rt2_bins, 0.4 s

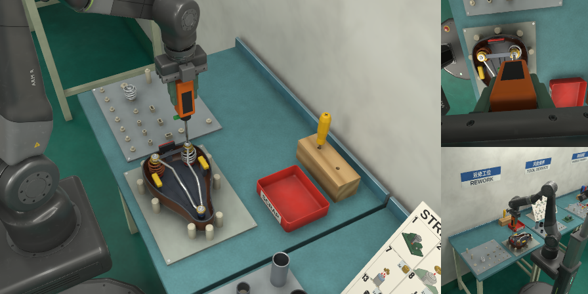R 458 95 274, 0 2 -100, 100 -1 0, 42. Base. Camera 145 -737 1002, 31 63 -72, 89 -45 -1

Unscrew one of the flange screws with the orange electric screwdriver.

0 128 128 129 128 128 128 181 128 128 128
